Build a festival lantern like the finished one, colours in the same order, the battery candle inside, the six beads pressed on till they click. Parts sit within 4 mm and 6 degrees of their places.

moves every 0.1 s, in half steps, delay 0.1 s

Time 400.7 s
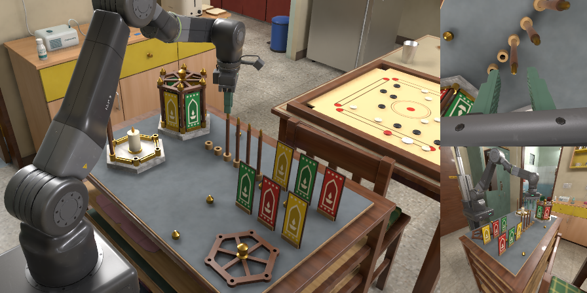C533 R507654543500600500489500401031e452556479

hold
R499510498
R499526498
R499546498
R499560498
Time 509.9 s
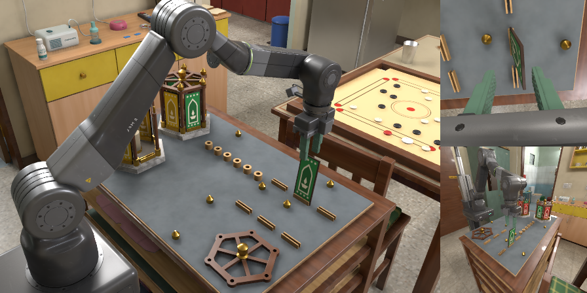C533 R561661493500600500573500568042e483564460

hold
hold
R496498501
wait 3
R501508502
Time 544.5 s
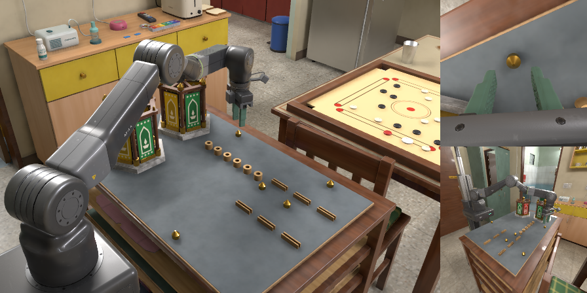C533 R517688579500600500541500409040e463602508

hold
R499498498
hold
R499504498
R500514497
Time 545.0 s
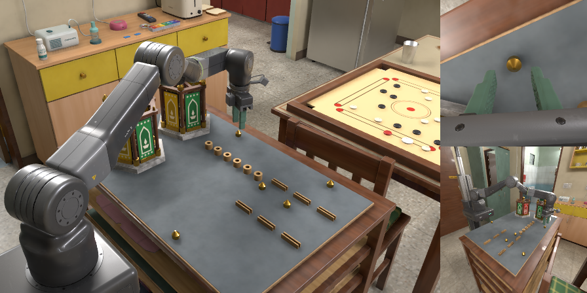C533 R517689579500600500541500409040e463603508

R499528496
R498538497
R499538498
R499530498500498500500
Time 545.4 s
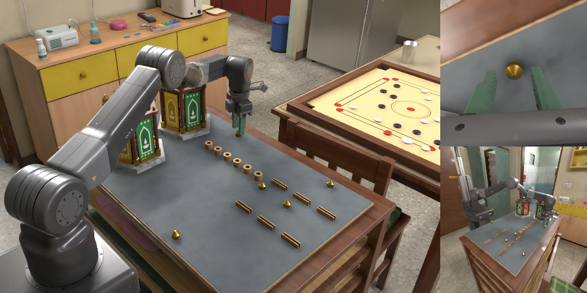C533 R517696579500600500541500409040e464606509

R500518497
R500506497
hold
R499498496500500500460
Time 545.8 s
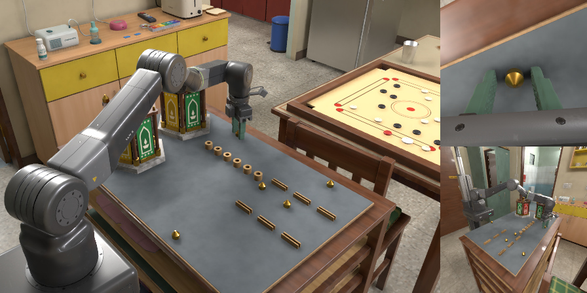C533 R517700579500600500542500409040e464609510

hold
hold
hold
hold
hold
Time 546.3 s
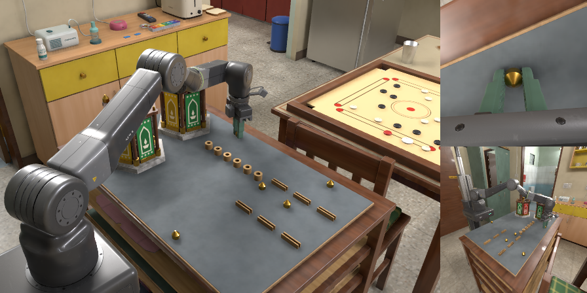C533 R517700579500600500542500409019e464608510

R499494498
R499482498
R499464498
R498434497
R495410497
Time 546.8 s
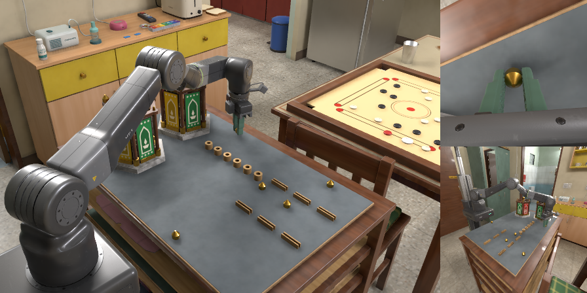C533 R516695579500600500542500409019e464606509

R486396496
R477392493
R465392492
R457396491
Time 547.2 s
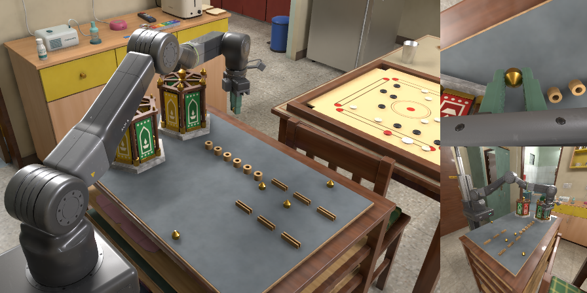C533 R513673579500600500542500409019e460594506

R443404489
R430412489
R418424486
R409436485
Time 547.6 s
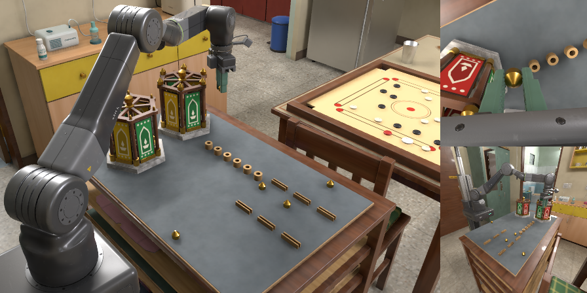C533 R500653577500600500542500409019e452578500

R402450483
R397462482
R392472483
R391480482
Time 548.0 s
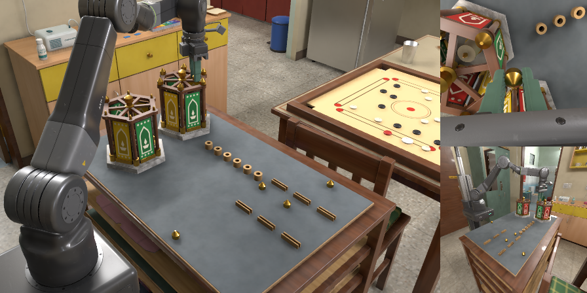C533 R478643574501600500542500409019e440564493

R391486482
R389488483
R389492483
R391496482
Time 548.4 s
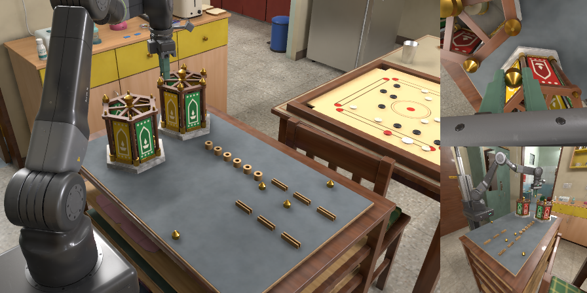C533 R454641571501600500542500409019e428556487

R394504482
R401512484
R423520487
R448528490
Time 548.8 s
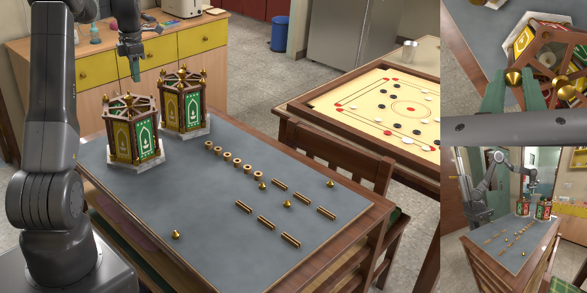C533 R432643568501600500542499409019e417551482

R475530494
R492528496
R500516497
hold
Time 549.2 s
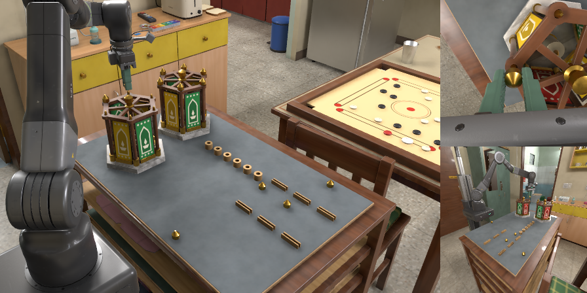C533 R427649567500600499542499409019e414552483

hold
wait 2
R499508496
R499518496
R499522498
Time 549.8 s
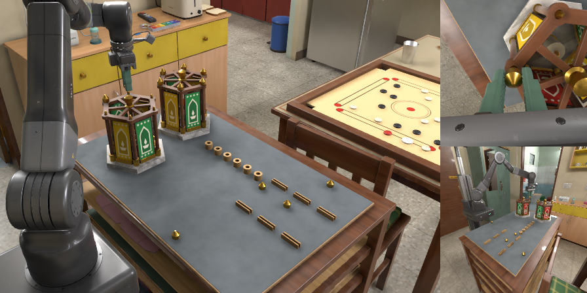C533 R427650567500600500542499409019e414552484

R499516498500500500510
R500510497
hold
hold
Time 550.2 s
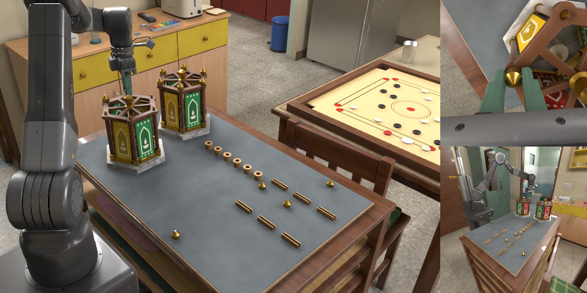C533 R427653567500600500542499409019e414553485

R500494497
R500468497
R500448497
R499460496
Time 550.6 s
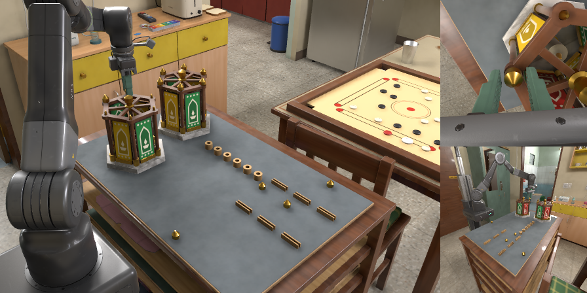C533 R427652567500600499542499409029e414553484

R499484496
hold
R502498499503500500471
hold
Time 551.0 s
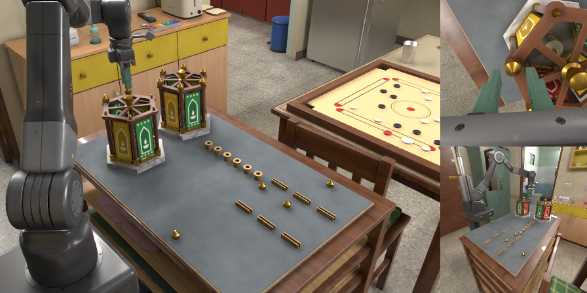C533 R427647567500600499542499409029e414551482

R500498497500500500500
hold
hold
hold
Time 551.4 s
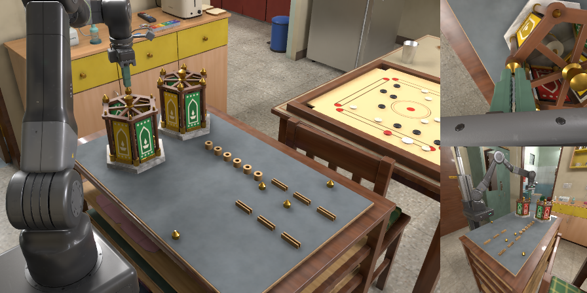C533 R427647567500600500542500409000e414551482

R499500496
R500508497
R500516497
R500520497
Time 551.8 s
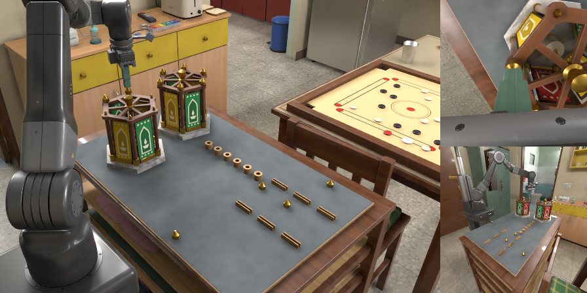C533 R427648567500600500542500409000e414551483

R499526496
R500526497
hold
hold
hold
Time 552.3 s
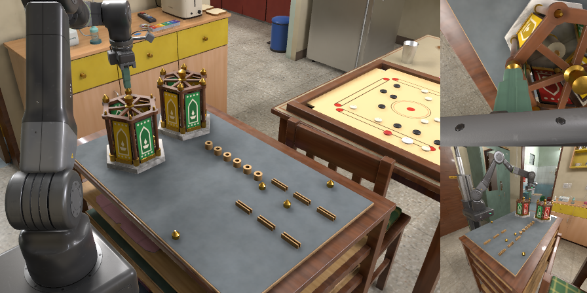C533 R427648567500600501542501409000e414552483

R501510494
R502494493
R509466480
R518442458500500500540
R528454426
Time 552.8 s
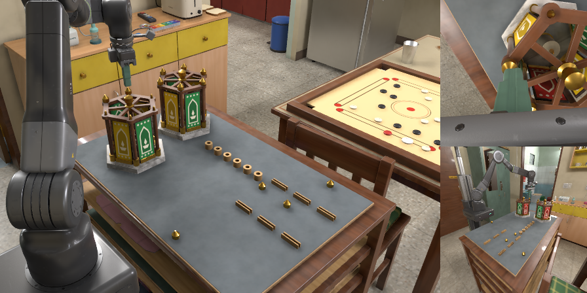C533 R428644564500600500542500409000e415550481

R537486405
R542508398
R542516398
R542522398
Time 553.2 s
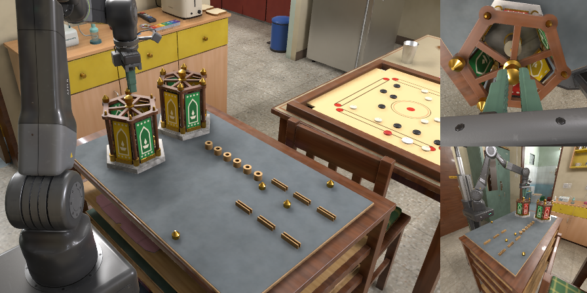C533 R436642545500600500542500409023e418541466

R542524398
R543528400
R543530400
R541530401
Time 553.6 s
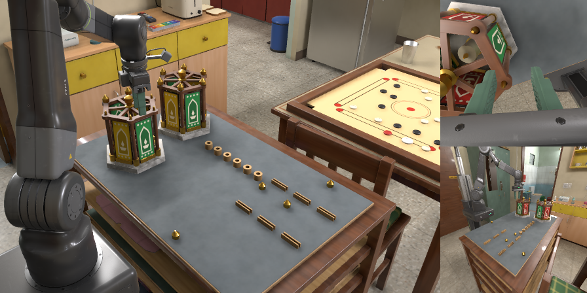C533 R445648523500600500542500409040e421535453

R540532399
R541534401
R540534402
R541536404
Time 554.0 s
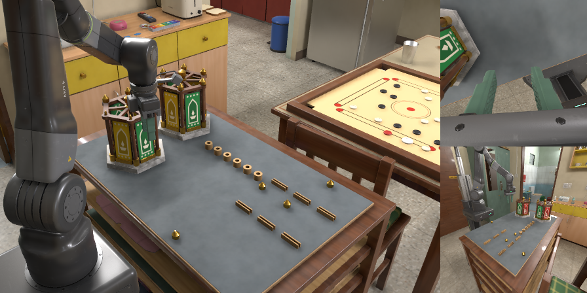C533 R454655502500600500542500409040e423532443

R541538404
R539542405
R538544406
R539548408
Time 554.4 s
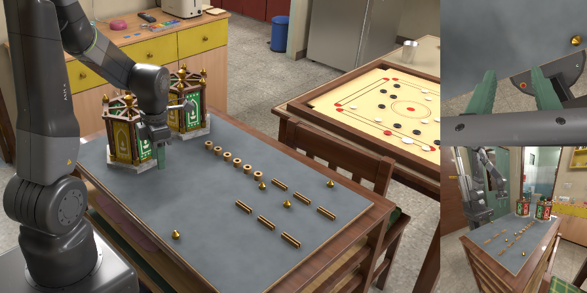C533 R463664481500600500542501409040e426531438

R538550409
R536558413
R533564420
R527564438
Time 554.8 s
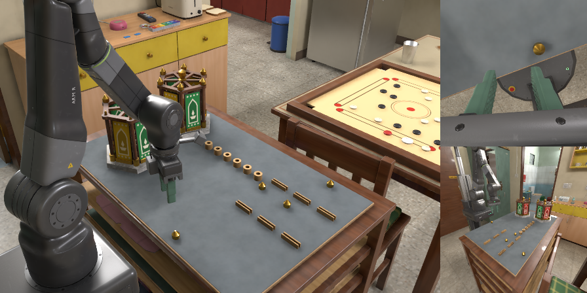C533 R471676462500600501542501409040e434533441

R521562455
R511550476
R506536488
R501520494
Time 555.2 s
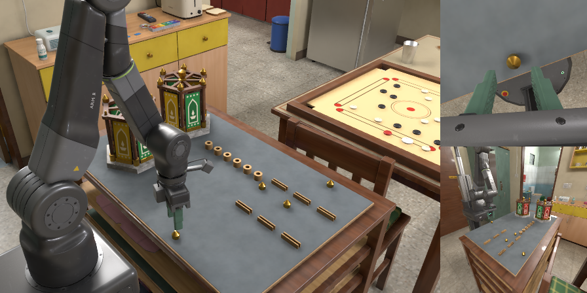C533 R474687454500600500542500409040e449539450

hold
hold
hold
hold
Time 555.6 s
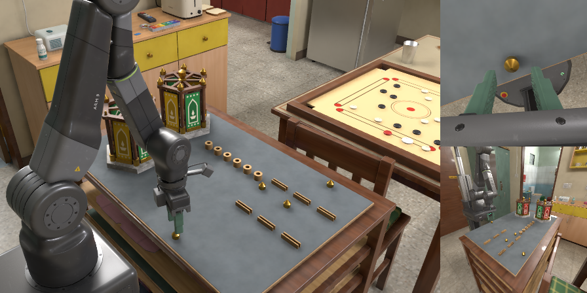C533 R474689453500600500542500409040e452541453

hold
R498500501
R497500502
hold
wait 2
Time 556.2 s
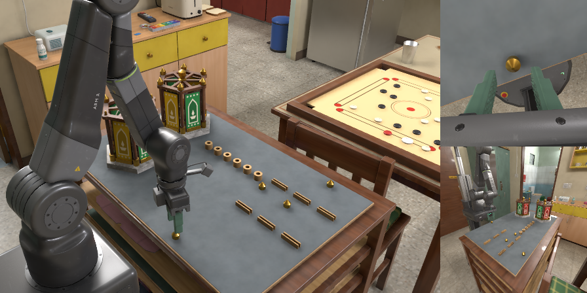C533 R474689454500600500542500409040e451541453

R499510498
R499522498
R500534500
R500540500
R497536500
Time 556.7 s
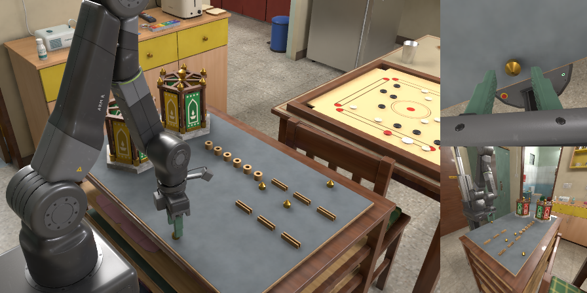C533 R474694454500600500542500409040e455544458

R497526500
R499514498
hold
hold
